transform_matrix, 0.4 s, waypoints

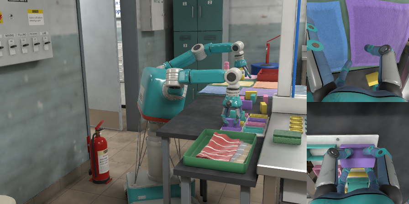R 237 -740 47, 0 0 -100, -23 97 0, 33, tips 0 -22 122, 23 0 122, 0 24 123, -24 0 122. L 612 42 111, 20 4 -98, 96 20 21, 43, tips 0 28 123, 97 0 108, 0 -29 123, -96 0 108. Base. Camera -312 -2133 509, 13 96 -24, 99 -14 -3
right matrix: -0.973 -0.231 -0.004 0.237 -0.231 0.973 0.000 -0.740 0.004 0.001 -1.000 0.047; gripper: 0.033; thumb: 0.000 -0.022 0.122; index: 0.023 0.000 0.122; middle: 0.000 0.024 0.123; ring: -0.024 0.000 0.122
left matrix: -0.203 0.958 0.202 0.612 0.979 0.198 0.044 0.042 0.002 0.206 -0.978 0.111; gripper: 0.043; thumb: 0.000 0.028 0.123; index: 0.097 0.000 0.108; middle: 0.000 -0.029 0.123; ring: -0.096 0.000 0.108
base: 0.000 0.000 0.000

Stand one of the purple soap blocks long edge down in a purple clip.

right matrix: -0.973 -0.232 0.001 0.237 -0.232 0.973 -0.004 -0.739 0.000 -0.004 -1.000 0.048; gripper: 0.049; thumb: 0.000 -0.033 0.123; index: 0.033 0.000 0.122; middle: 0.000 0.034 0.123; ring: -0.035 0.000 0.123
left matrix: -0.204 0.961 0.187 0.612 0.979 0.199 0.044 0.042 0.005 0.192 -0.981 0.111; index: 0.098 0.000 0.108; middle: 0.000 -0.028 0.123; ring: -0.096 0.000 0.109
base: 0.001 0.000 0.000
